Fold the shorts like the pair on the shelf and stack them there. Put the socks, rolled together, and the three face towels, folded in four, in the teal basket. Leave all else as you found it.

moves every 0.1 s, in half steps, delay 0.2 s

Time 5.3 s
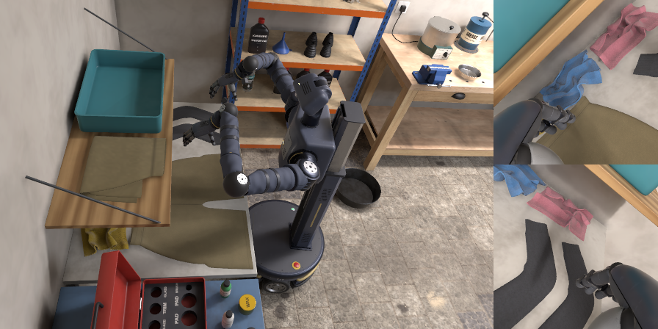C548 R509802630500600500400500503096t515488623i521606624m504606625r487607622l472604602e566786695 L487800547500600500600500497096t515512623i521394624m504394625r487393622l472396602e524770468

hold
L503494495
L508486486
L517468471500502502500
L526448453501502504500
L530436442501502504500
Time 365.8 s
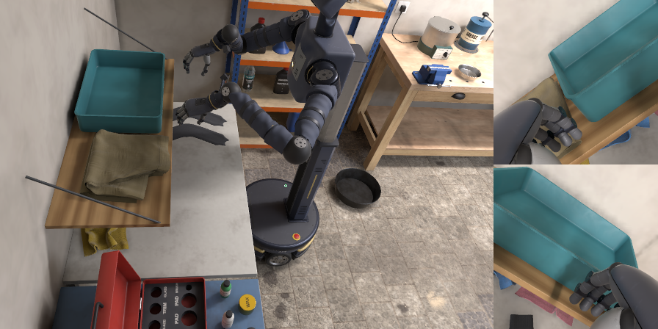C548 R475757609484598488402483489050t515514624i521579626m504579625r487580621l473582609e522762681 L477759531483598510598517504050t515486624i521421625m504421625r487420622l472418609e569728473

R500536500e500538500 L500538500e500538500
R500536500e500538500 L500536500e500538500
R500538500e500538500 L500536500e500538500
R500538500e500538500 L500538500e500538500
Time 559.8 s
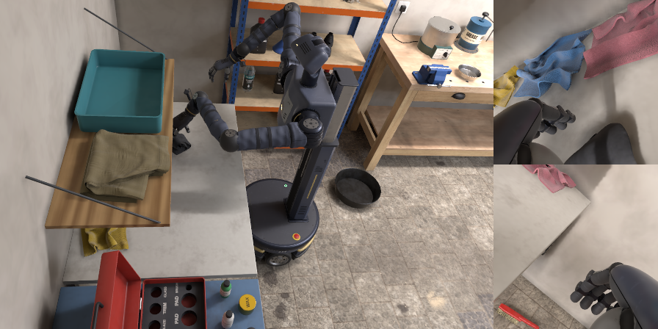C548 R501831705491600498403491479055t515512624i521582625m504582625r487582622l473584609e585734734 L457838594499600500583501555096t515512623i521394624m504394626r488393622l472397603e518785537

L500510500
L500510500
L500512500
L500512500
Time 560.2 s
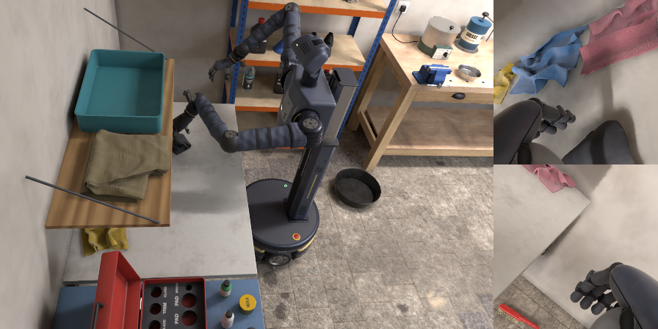C548 R501831705491600498403491479055t515512624i521582625m504582625r487582622l473584609e585734734 L457840594500600500583500555096t515512623i521394624m504394626r488393622l472397603e519786537

L500514500
L500514500
L500514500
L500516500
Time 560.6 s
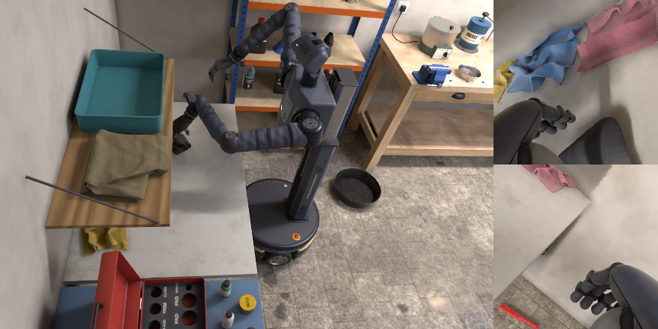C548 R501831705491600498403491479055t515512624i521582625m504582625r487582622l473584609e585734734 L457842594500600500583500555096t515512623i521394624m504394626r488393622l472397603e519788538

L500516498
L500516498
L500516500e500502502
L502518500
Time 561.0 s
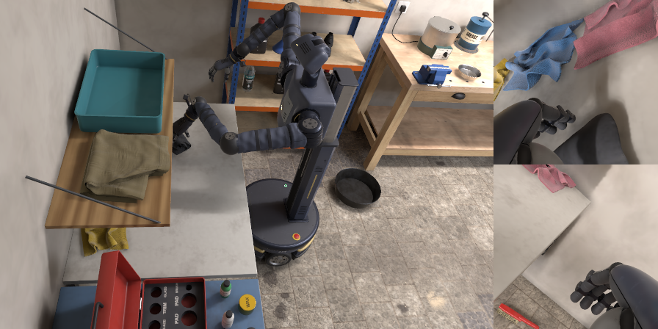C548 R501831705491600498403491479055t515512624i521582625m504582625r487582622l473584609e585734734 L457846594500600500583500555096t515512623i521394624m504394626r488393622l472397603e519790538

L500516500
L500516498
L500510500
L500506500
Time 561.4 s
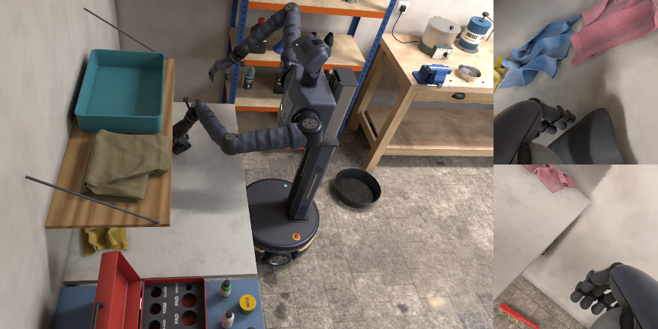C548 R501831705491600498403491479055t515512624i521582625m504582625r487582622l473584609e585734734 L457850594500600500583500555096t515512623i521394624m504394626r488393622l472397603e519791538

hold
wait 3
L502500500
L502502500
L500504500
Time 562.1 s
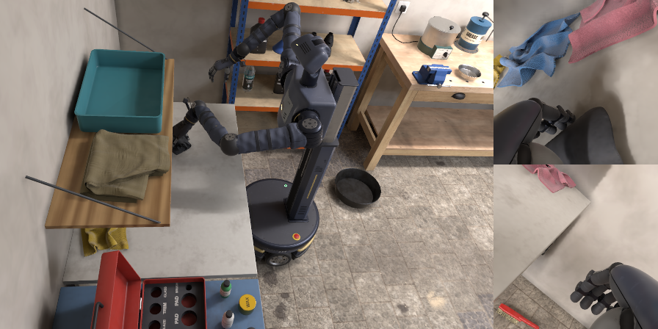C548 R501831705491600498403491479055t515512624i521582625m504582625r487582622l473584609e585734734 L457850594500600500583500555096t515512623i521394624m504394626r488393622l472397603e520791538

L500504500
L500504500
hold
hold
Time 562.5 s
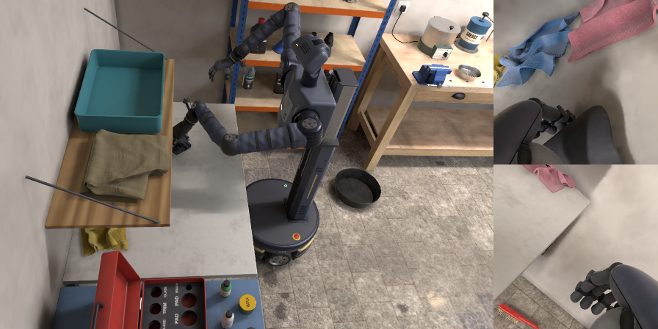C548 R501831705491600498403491479055t515512624i521582625m504582625r487582622l473584609e585734734 L457851594500600500583500555096t515512623i521394624m504394626r488393622l472397603e520792539

Lt500499500i500501500m500501499r500501500l500501501
Lt500491501i500509501m500509499r500509500l500508504
L500502500t500487501i500513501m500512500r500512500l500509505
Lt500485501i500514500m500513500r500511500l500508504
L500504500t500486500i500512500m500513500r500511500l500509503
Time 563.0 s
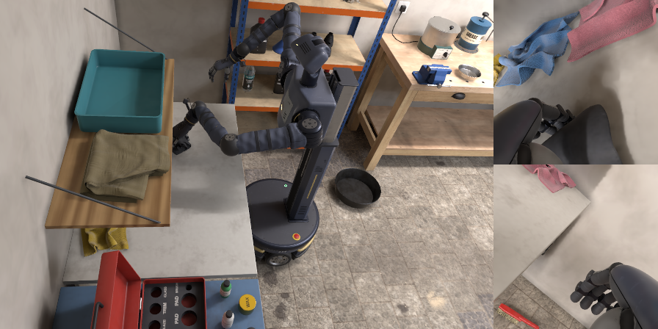C548 R501831705491600498403491479055t515512624i521582625m504582625r487582622l473584609e585734734 L457851594500600500583500555093t515507624i521400625m504399625r488398622l472401605e520792539

L500504500t500487500i500512500m500512500r500511500l500512502
L502504500t500494500i500506500m500512500r500511500l500508501
Lt500494500i500505500m500505500r500505500l500505500
Lt500495500i500504500m500505500r500505500l500502500
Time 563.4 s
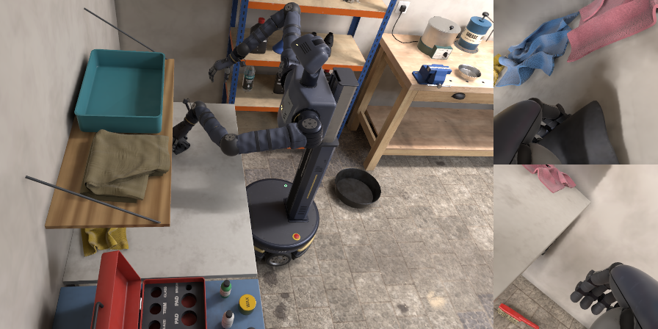C548 R501831705491600498403491479055t515512624i521582625m504582625r487582622l473584609e585734734 L457852594499600500583501555062t515492624i521416625m504413625r488413622l473415609e520792539

Lm500503500r500504500
Lt500498500i500501500m500500501r500506500l500503500
Lt500493500i500504500m500501500r500505500l500504500
Lt501487499i500507500m500503500r500504500
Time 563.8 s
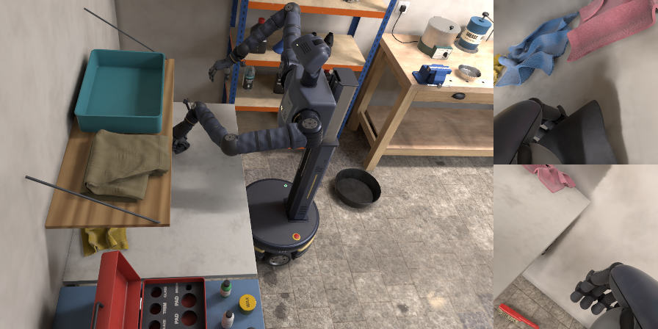C548 R501831705491600498403491479055t515512624i521582625m504582625r487582622l473584609e585734734 L457852594499600500583500555055t515489624i521419625m504419625r488419622l472418609e520792539

Lt501484498i500509499m500504499l500502500
Lt501486498i500508499m500505499r500503500l500503500
Lt500493499i500507499m500505499r500505500l500505500
Lt500499500m500504500r500506500l500506500
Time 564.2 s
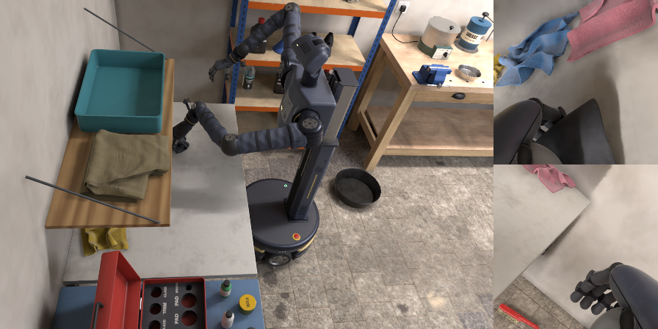C548 R501831705491600498403491479055t515512624i521582625m504582625r487582622l473584609e585734734 L457852594499600500583501555039t516477623i521424625m504422625r488424622l472422609e520792539

Lt499502501i500503500m500503501
Lr500504500l500503500
Lt499502501l500502500
Lm500501500r500503500l500502500
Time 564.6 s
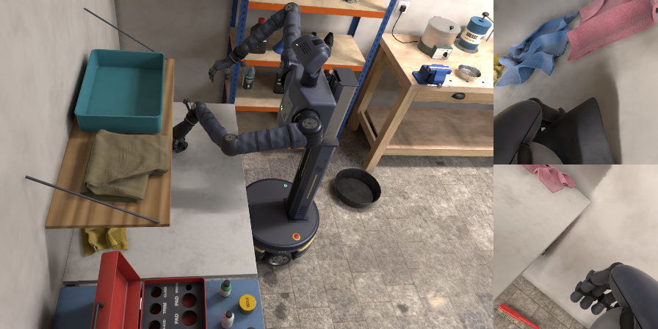C548 R501831705491600498403491479055t515512624i521582625m504582625r487582622l473584609e585734734 L457852594499600500583501555034t516476623i521428625m504426625r488430622l472429609e520792539

Ll500502500
Lt499502500m500501500
hold
hold
Lt500502501i500500501
hold
hold
Li500501500m500501500r500502499l500501500
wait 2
Lm500501500l500501500
hold
L500504500t499500500
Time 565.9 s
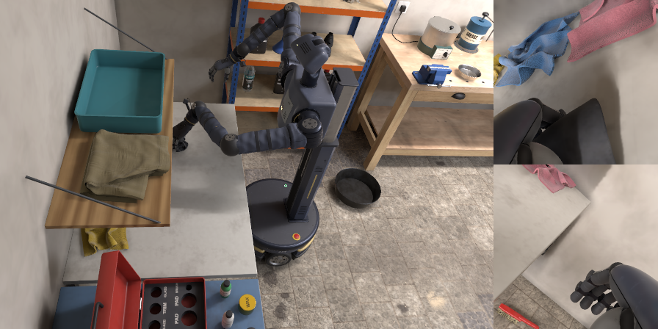C548 R501831705491600498403491479055t515512624i521582625m504582625r487582622l473584609e585734734 L457851594500600500583500555034t515478624i521429625m504429625r488434621l472432609e520792539

hold
Li500501500
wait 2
Lr500501500
Lt500495499i500503499m500502500
Lt500491498i500506499m500503500
Lt501487497i500507498m500504499
Lt501488498i500506499r500501500l500501500
Li500505499m500503499r500502500l500502500
Lt500494499m500502500
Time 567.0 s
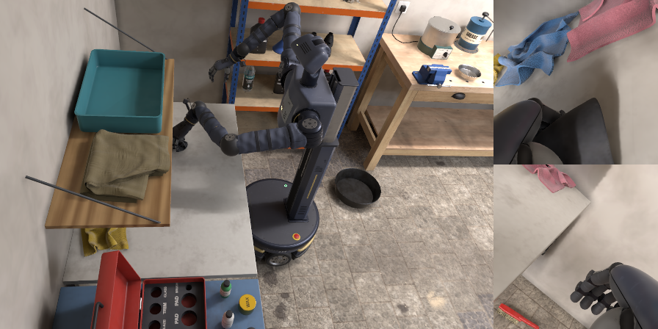C548 R501831705491600498403491479055t515512624i521582625m504582625r487582622l473584609e585734734 L457852594500600500583500555023t516471623i521434624m504432624r488434621l472432609e520792539

Lt500494499i500505500m500503500r500503500l501502500
Ll501502500
Lt500493498i500505499r500503500l500502500
Lt500492498i500506499m500503500r500503500l500503500
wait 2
L502502500t500492498i500506498m500503499r500502500l500501500
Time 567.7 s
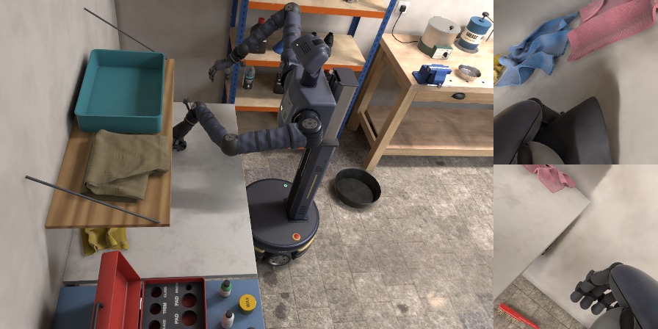C548 R501831705491600498403491479055t515512624i521582625m504582625r487582622l473584609e585734734 L457852594499600500583501555017t516467623i521436625m504435625r488438622l472437609e520792539

Lm500503499r500503500l500501500
Li499506499m500503499
Lt500492498
hold
Lt500491498i500506499m500503500l500501500
Lr500502499
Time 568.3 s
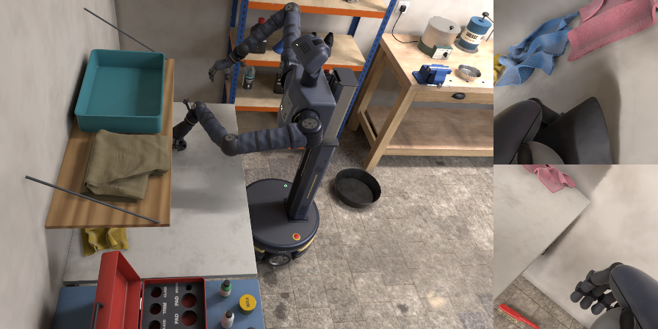C548 R501831705491600498403491479055t515512624i521582625m504582625r487582622l473584609e585734734 L457852594499600500583500555014t516467623i521438625m504437625r488440622l472439609e520792539

Li500506498
Lt500490497i500507498m500503499r500503500l500502500
hold
Lr500502500
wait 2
L500494500
L500484500
L502468498500500498500
L506456497
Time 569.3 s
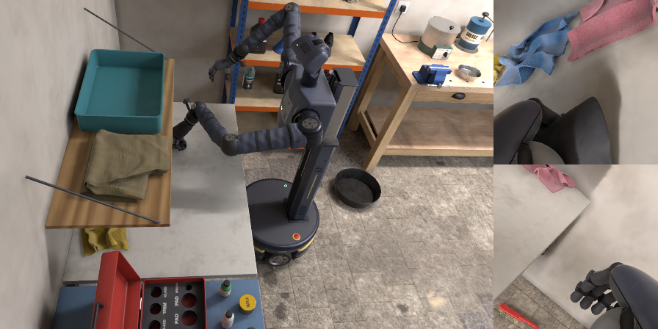C548 R501831705491600498403491479055t515512624i521582625m504582625r487582622l473584609e585734734 L457851594500600500583500555013t516467623i521439625m504438625r487442622l472441609e520792538

L511452496500502500500
L515456495500504500500
L523462490500508500500
L527468483500512500500
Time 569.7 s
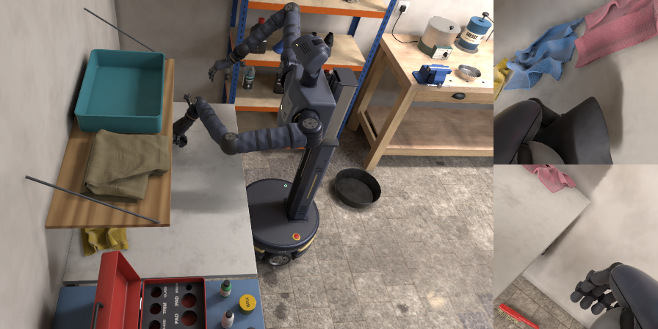C548 R501831705491600498403491479055t515512624i521582625m504582625r487582622l473584609e585734734 L459842593500600500584500554013t516467623i521439625m504438625r487442622l472441609e519787535

L533470478500514500500e508480452
L536470473500514498500e511478447
L539472471500516498500
L537472471502516500500
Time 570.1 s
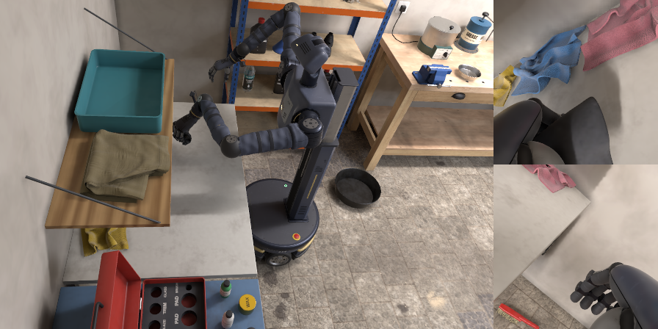C548 R501831705492600498403491479055t515512624i521582625m504582625r487582622l473584609e585734734 L465835589500600500588500547013t516467623i521439625m504438625r487442622l472441609e521784526

L533472472500514500500
L531474470500512498500
L531476470500512498500
L529474470500512500500
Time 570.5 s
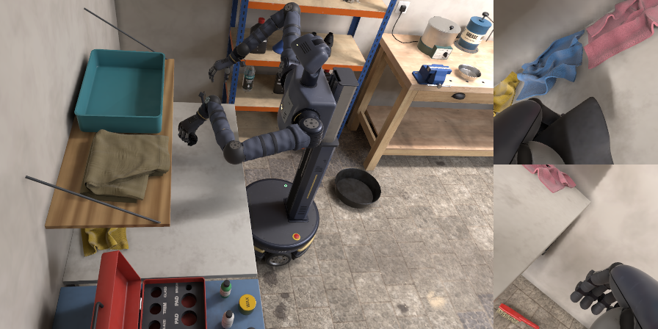C548 R501831705491600498403491479055t515512624i521582625m504582625r487582622l473584609e585734734 L472829583500600500593500537013t517467623i521439625m504438625r487442622l472441609e524781515

L529474468500512500500m501503499
L528476466500512500500
L528478464500512498500e526482455
L526476463500512498500
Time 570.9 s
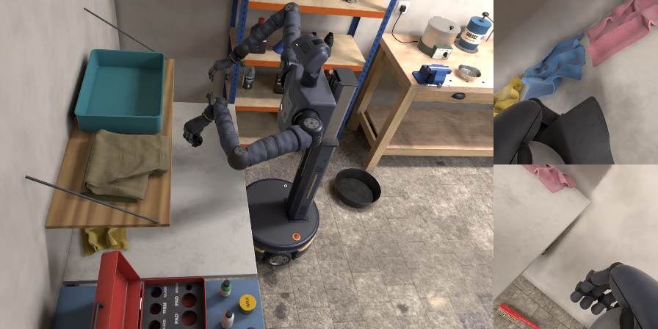C548 R501831705491600498403491479055t515512624i521582625m504582625r487582622l473584609e585734734 L479824576500600500596500528013t517466623i521439625m504439625r487442622l472441609e529779505

L526476463500510500500
L524478463500510500500
L519486472500508500500
L511492482
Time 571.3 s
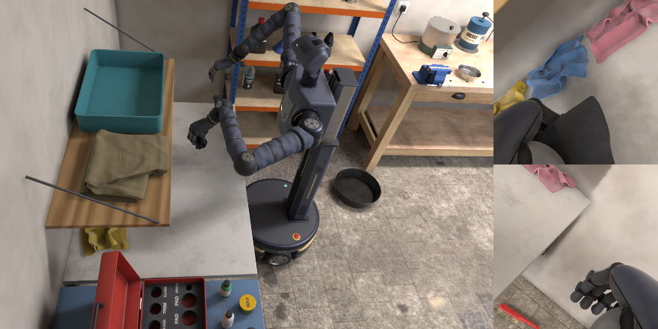C548 R501831705491600498403491479055t515512624i521582625m504582625r487582622l473584609e585734733 L485819569500600500598500521012t517466623i521439625m504439625r487442622l472441609e536776496

L505496493500502498500
hold
hold
hold
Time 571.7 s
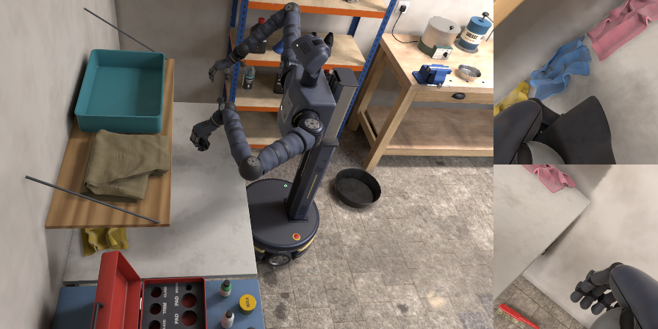C548 R501831705491600498403491479055t515512624i521582625m504582625r487582622l473584609e585734733 L487817565501600500598499517012t517466623i521439625m504439625r487442622l472441609e538775493

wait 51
R500498500 L500498500
R500492500e500492500 L500492500e502490498
R500484500e500484502 L500484500e502480498
R500476500e500476502 L500474500e502474498
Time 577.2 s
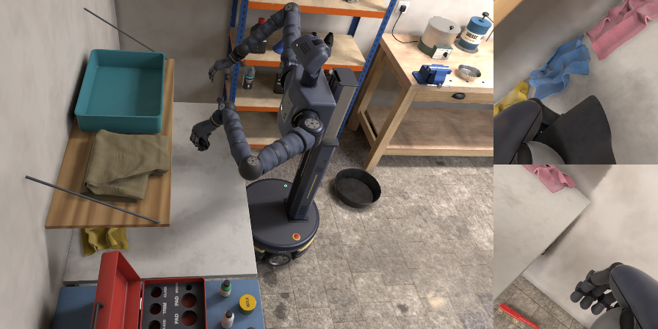C548 R501831705491600498403491479055t515512624i521582625m504582625r487582622l473584609e585734733 L487817565501600500598499518012t517466623i521439625m504439625r487442622l472441609e538775493

R502468500e500470502 L500468500e502468498
R500460500e500462502 L500460500e502460498
R500452500e500454498 L500454500e502454498
R500448500e499444492 L502448500e502454498
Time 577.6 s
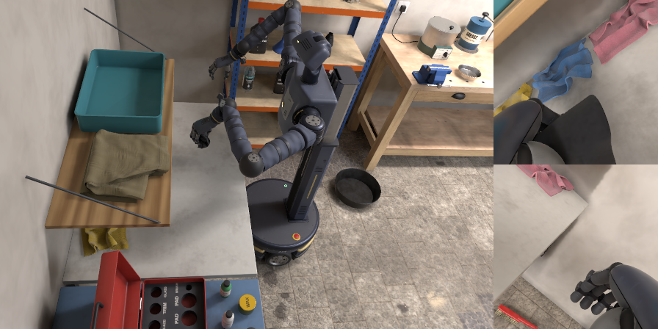C548 R501825705491600498403491479055t515512624i521582625m504582625r487582622l473584609e585727734 L487811565501600500598499518012t517466623i521439625m504439625r487442622l472441609e538767493

R502450500e499446492 L502448500e502456498
R500452500e499450496 L500452500e502456498
R500456500e500456500 L500458500e502456498
R500458500e500458500 L500458500e502458498
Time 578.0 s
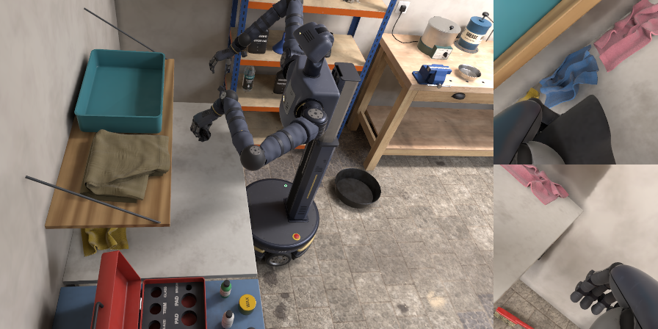C548 R501814705491600498403491479055t515512624i521582625m504582625r487582622l473584609e585715732 L487800565501600500598499518012t517466623i521439625m504439625r487442622l472441609e538758493

R500462500e500462502 L500460500e502460498
R500460500e500460500 L500458500e502460498
R500460500e500460500 L500460500e502460498
R500462500e500462500 L500462500e502462498
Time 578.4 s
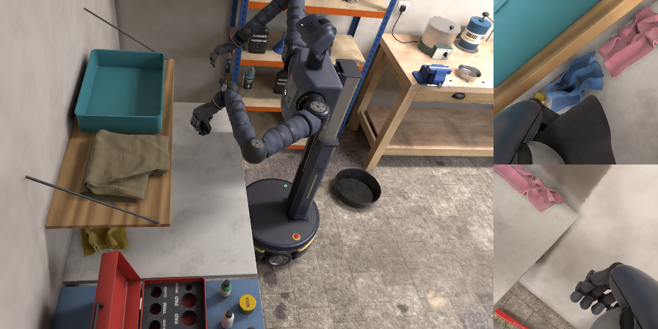C548 R501805705491600498403491479055t515512624i521582625m504582625r487582622l473584609e585707732 L487791565501600500598499518012t517466623i521439625m504439625r487442622l472441609e538749493

R502462500e500462500 L500462500e502462498
R502462500e500462502 L500462500e502462498
R500458500e500458500 L500458500e502458498
R500458500e500458500 L500458500e502460498
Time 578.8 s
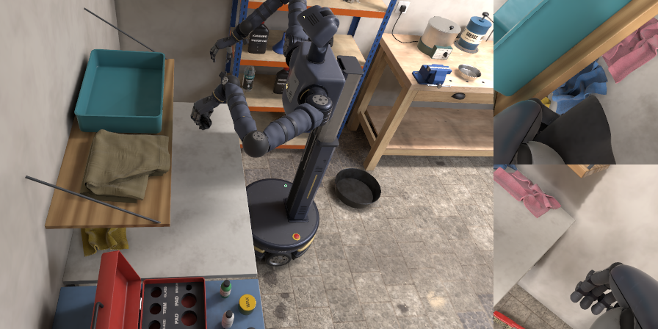C548 R501797705491600498403491479055t515512624i521582625m504582625r487582622l473584609e585698732 L487783565501600500598499518012t517466623i521439625m504439625r487442622l472441609e538740493

R500458500e500460500 L500458500e502460498
R500458500e500458500 L500458500e502458498
R500460500e500460500 L500458500e502458498
R500462500e500462500 L500460500e502460498
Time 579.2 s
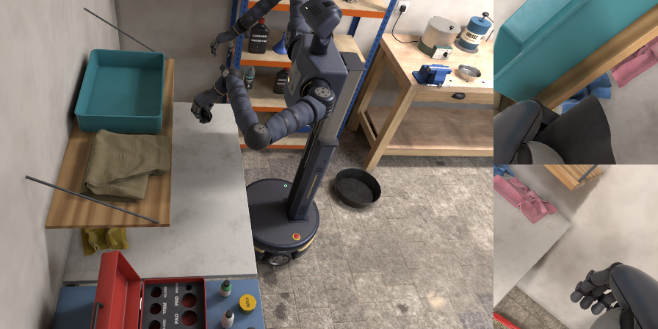C548 R501787705491600498403491479055t515512624i521582625m504582625r487582622l473584609e585689732 L487773565501600500598499518012t517466623i521439625m504439625r487442622l472441609e538731493

R500462500e500464500 L500464500e502464498
R500462500e500464502 L500464500e502464498
R500460500e500462502 L502462500e502462498
R502458500e500456500 L502456500e502458498
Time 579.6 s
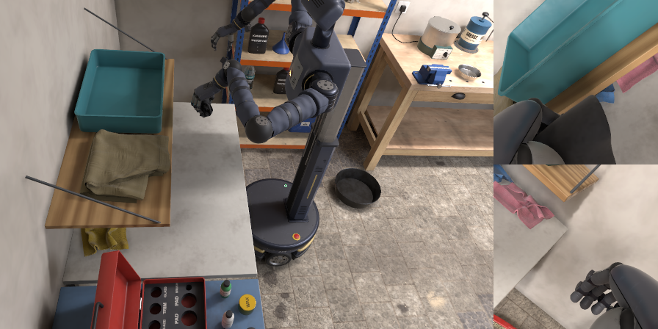C548 R501780705491600498403491479055t515512624i521582625m504582625r487582622l473584609e585681732 L487765565501600500598499518012t517466623i521439625m504439625r487442622l472441609e538723493

R502456500e500454498 L500454500e502456498
R500460500e500460500 L500458500e502458500
R500462500e500462500 L500462500e502462500
R500462500e500462502 L500464500e502462498
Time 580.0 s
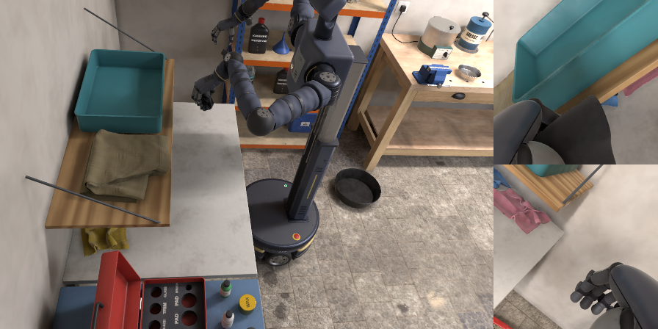C548 R501771705491600498403491479055t515512624i521582625m504582625r487582622l473584609e585672732 L487756565501600500598499518012t517466623i521439625m504439625r487442622l472441609e538714493

R500458500e500458502 L500458500e502458498
R500458500e501462504 L500458500e502458498
R500464500e501468506 L500464500e502460498
R500472500e501476508 L500472500e502466498
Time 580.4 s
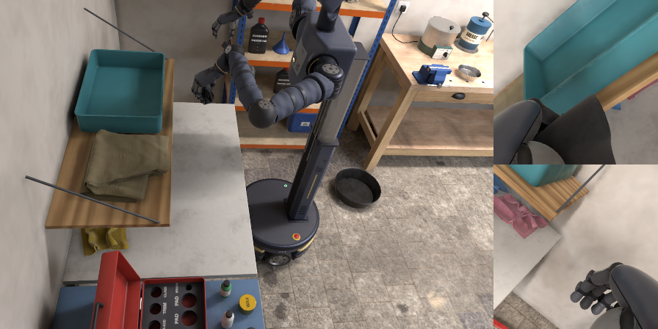C548 R501762705491600498403491479055t515512624i521582625m504582625r487582622l473584609e585663733 L487748565501600500598499518012t517466623i521439625m504439625r487442622l472441609e538705493

R500480500e501482504 L500480500e502476498
R500488500e500488500 L500488500
hold
hold
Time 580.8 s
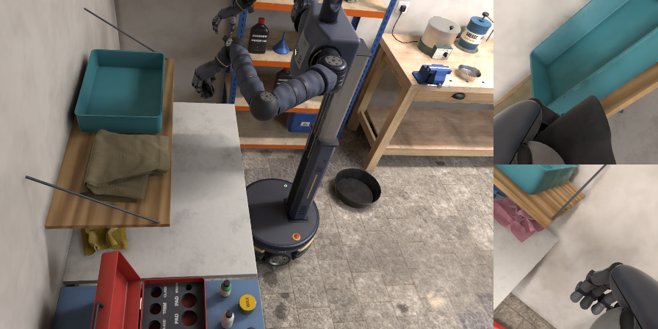C548 R501757706491600498403491479055t515512624i521582625m504582625r487582622l473584609e585660734 L487743565501600500598499518012t517466623i521439625m504439625r487442622l472441609e538700493

hold
hold
hold
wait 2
B502500500
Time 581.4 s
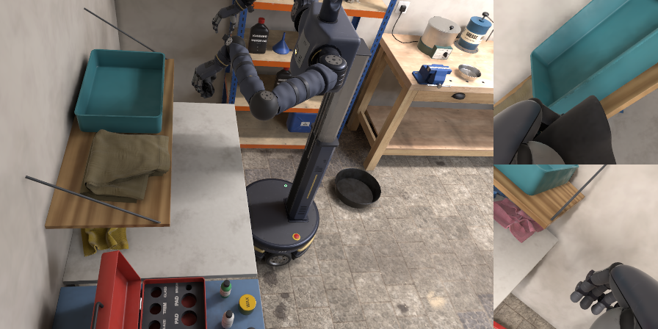C548 R501756706491600498403491479055t515512624i521582625m504582625r487582622l473584609e585659734 L487742565501600500598499518012t517466623i521439625m504439625r487442622l472441609e538700493

B504500500
L500500500 B505500500
B506500500
B507500500
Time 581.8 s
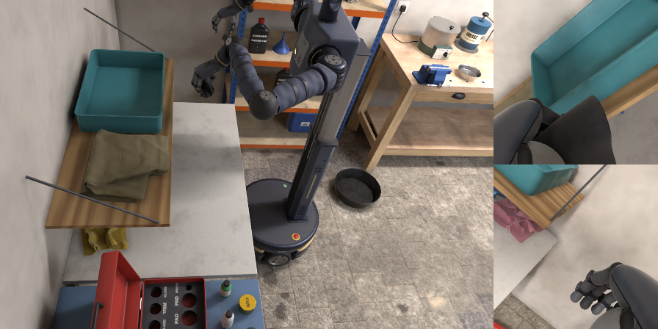C548 R499756705491600498403491479055t515512624i521582625m504582625r487582622l473584609e584659733 L485742565501600500598499518012t517466623i521439625m504439625r487442622l472441609e537700493

B508500500
B509500500
B510500500
B510500500
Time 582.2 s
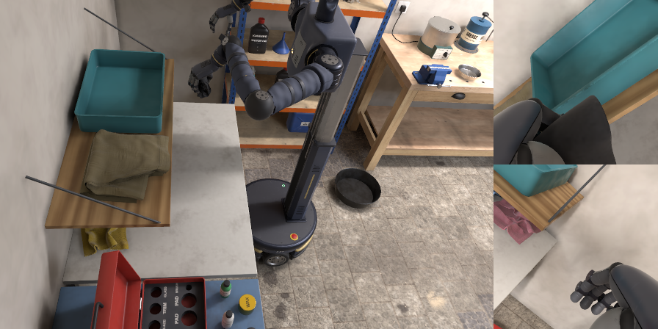C548 R496756705491600498403491479055t515512624i521582625m504582625r487582622l473584609e581659733 L482742565501600500598499518012t517466623i521439625m504439625r487442622l472441609e533700493

B510500500
B511500500
B511500500
B510500500
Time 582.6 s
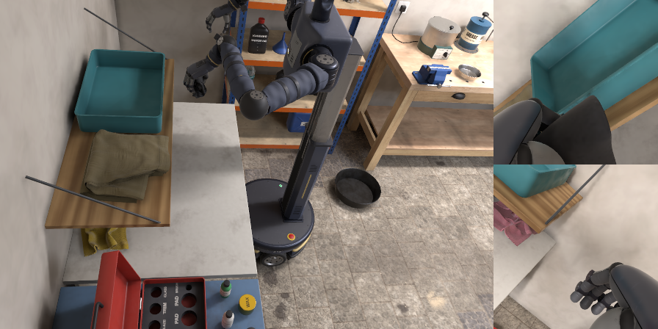C548 R492756705491600498403491479055t515512624i521582625m504582625r487582622l473584609e576659733 L478742564501600500598499518012t517466623i521439625m504439625r487442622l472441609e529700492

B509500500
B508500500
B507500500
B506500500
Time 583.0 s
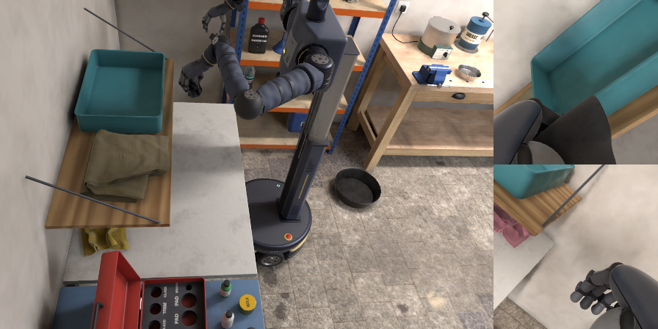C548 R488756704492600498403491479055t515512624i521582625m504582625r487582622l473584609e572659732 L474742564501600500598499518012t517466623i521439625m504439625r487442622l472441609e525700492

B505500500
B504500500
hold
B501500500
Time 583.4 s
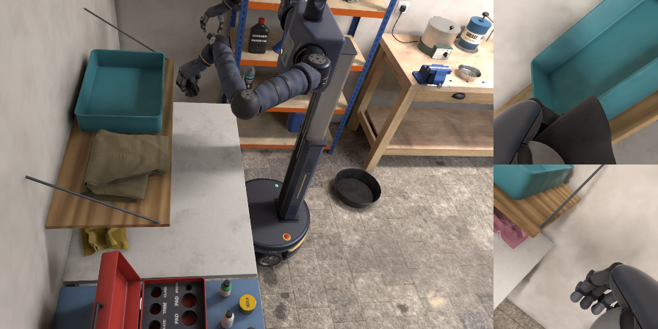C548 R485756704492600498403491479055t515512624i521582625m504582625r487582622l473584609e570659732 L471742564501600500598499518012t517466623i521439625m504439625r487442622l472441609e523700492

B502500500
B504500499
B505500499
B507500500
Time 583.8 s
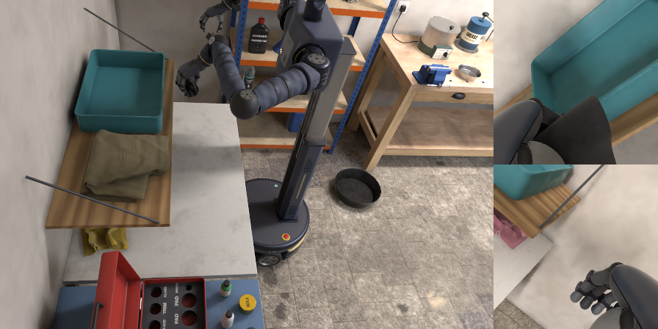C548 R485756704491600498403491479055t515512624i521582625m504582625r487582622l473584609e569659732 L471742564501600500598499518012t517466623i521439625m504439625r487442622l472441609e522700492

B508500500
B509500500
B510500500
B510500500
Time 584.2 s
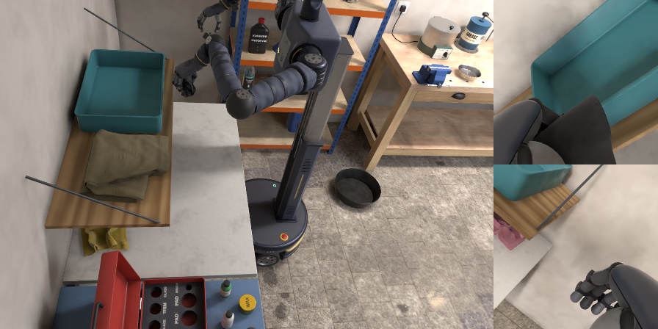C548 R481756704491600498403491480055t515512624i521582625m504582625r487582622l473584609e566659731 L467742563501600500598499517012t517466623i521439625m504439625r487442622l472441609e518700491

B510500500
B509500500
B507500500
B505500500
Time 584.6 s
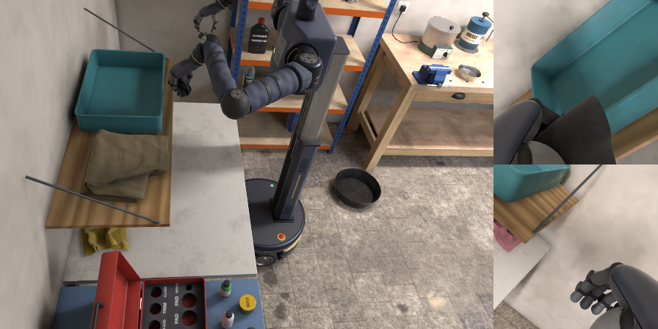C548 R477756703491600498403491480055t515512624i521582625m504582625r487582622l473584609e562659731 L463742563501600500598499517012t517466623i521439625m504439625r487442622l472441609e514700491

B504500500
hold
hold
hold
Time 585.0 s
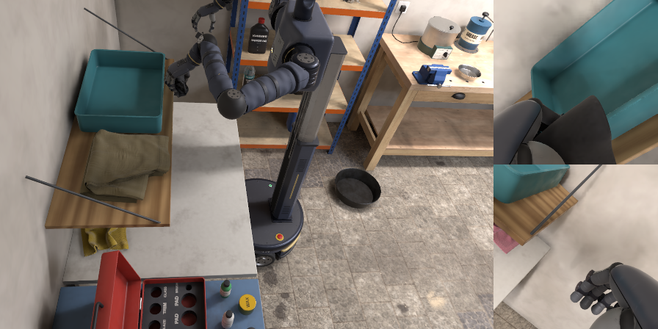C548 R475756703491600498403491480055t515512624i521582625m504582625r487582622l473584609e560659731 L461742563501600500598499517012t517466623i521439625m504439625r487442622l472441609e512700491

L491500497
L479500496500502500500
L460498491500504500500
L443498488500506502500
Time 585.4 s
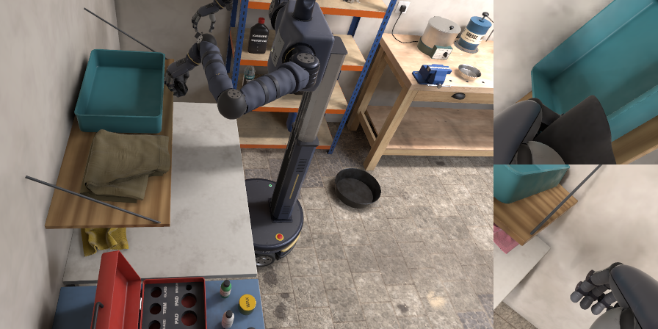C548 R476756703491600498403491480055t515512624i521582625m504582625r487582622l473584609e560659731 L459742562501600500599499517012t517466623i521439625m504439625r487442622l472441609e512700491

L434500485500506502500
L434500485
L436498485500504502500
L437500487500504502500e490498512
